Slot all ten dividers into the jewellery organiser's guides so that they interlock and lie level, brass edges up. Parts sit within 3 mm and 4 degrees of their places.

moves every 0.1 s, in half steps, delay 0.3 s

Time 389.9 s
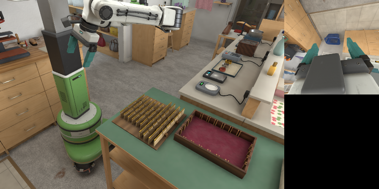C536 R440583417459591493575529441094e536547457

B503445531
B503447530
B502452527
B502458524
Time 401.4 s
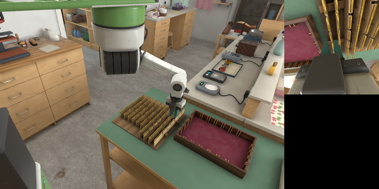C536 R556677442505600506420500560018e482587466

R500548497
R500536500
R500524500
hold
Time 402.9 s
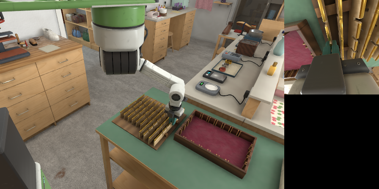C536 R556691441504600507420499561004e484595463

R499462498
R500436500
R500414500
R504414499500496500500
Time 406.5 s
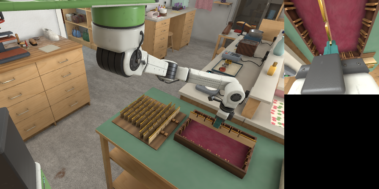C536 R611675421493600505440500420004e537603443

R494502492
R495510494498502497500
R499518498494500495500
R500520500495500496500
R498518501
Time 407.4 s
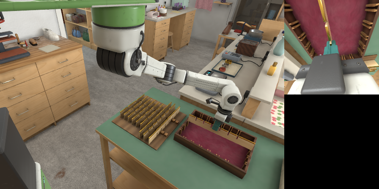C536 R610680420496600503439499420004e535606442

R500522497502500503500
R500530497504500502500
R500536500
R500536500
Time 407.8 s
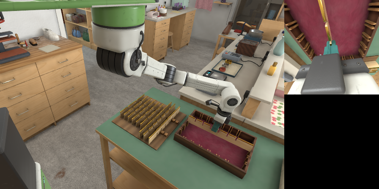C536 R610683421494600504439499420004e536607441

R500530500
R500520497
hold
hold
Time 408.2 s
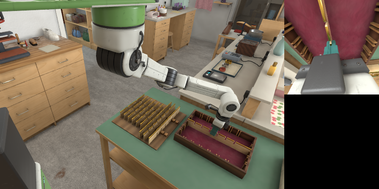C536 R610691421493600505440500420004e537610438

R500500500
hold
hold
R499500498498500501514
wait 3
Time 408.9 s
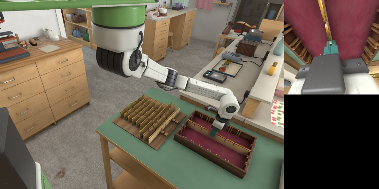C536 R610691420493600505439500420004e537610437

hold
hold
R501478502
R501442502e496474525
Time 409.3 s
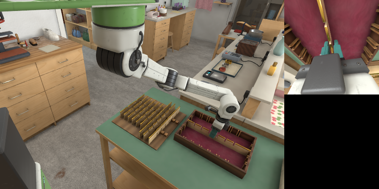C536 R610692420493600505439499420018e537610437

R494422502500496497500e487470534
R481432504498490497500e473480534
R467452509496480495500
R453468514495470494500
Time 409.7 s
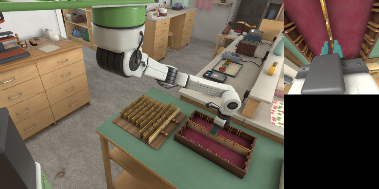C536 R609680421494600505441500419018e536606441

R443480514494466492500
R442492515494464492500
R443500516496464491500
R444500515496464491500
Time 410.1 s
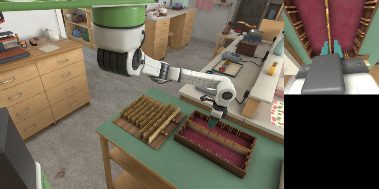C536 R601674423498600501457500410018e523608448

R444498515497464490500
R443500517497466490500
R444500518497466490500e417522498
R444500518500464490500e419518494
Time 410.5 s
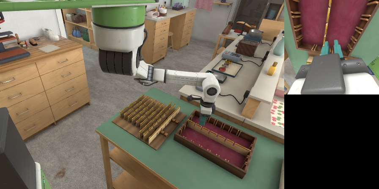C536 R587674427507600499485500401018e506614450

R442500519500464490500
R441500518500464490500
R442500519501466492500
R444498518503466490500
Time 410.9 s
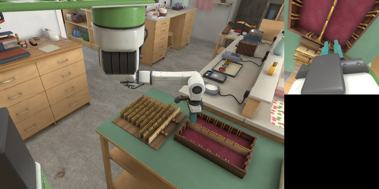C536 R577674430514599501508500400018e488619448

R442498519503464490500
R442498519503464490500
R442500519504466492500
R441500520506466491500
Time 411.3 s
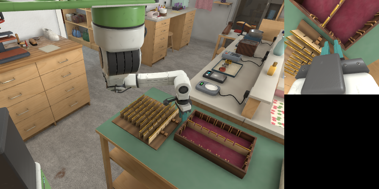C536 R565674434521598507534500406018e471623442

R441502520506464491500
R441506520506464491500
R441512520507464493500
R441518520507464493500
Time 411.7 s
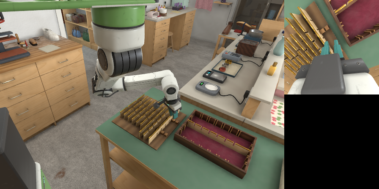C536 R552674439525596516557500418018e455624433

R447518519506470495500
R461514514505478496500
R476508508503486498500
R490504503
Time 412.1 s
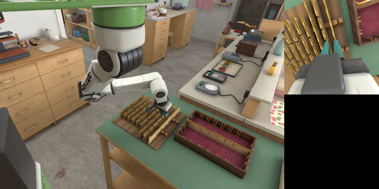C536 R539678443524593528577500436018e443624424

hold
hold
R501518502
R500536503
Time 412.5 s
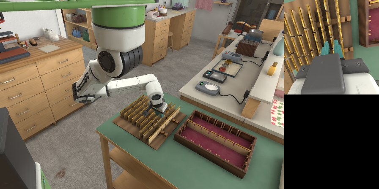C536 R537678444523592530579500439018e440624421

R498544501
R500542500
R500534500
R500524500
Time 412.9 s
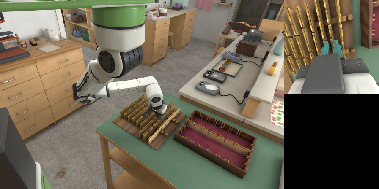C536 R537686444523592530579500439018e440625420

R499512498
hold
hold
R500498500500500500482
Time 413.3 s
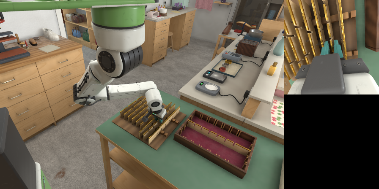C536 R537690444523592530579500439018e441626420

hold
hold
hold
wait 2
R498496504
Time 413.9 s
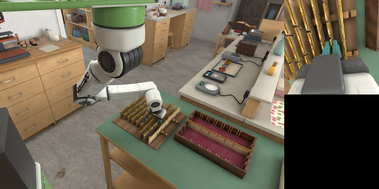C536 R538690444524592530579499439004e441626419

R498476504
R497450502
R497424502
R500410500
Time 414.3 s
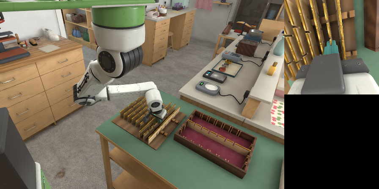C536 R538689444524592530579499439004e441625420

R510420493500506500500
R521442485500516500500e515496521
R537464476500526500500
R549478469500534500500
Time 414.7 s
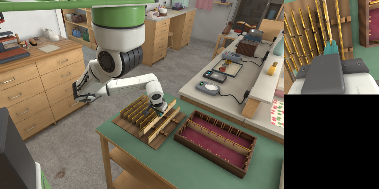C536 R538674444524593530579500439004e441623424

R554488466500538500500
R553496464500538500500
R553500464502538499500
R551500465502538499500
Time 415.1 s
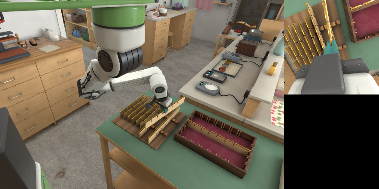C536 R546666439529593524565500424004e447622430

R551500465500538500500
R550500464500536500500
R550500464499536498500
R550498464499538498500
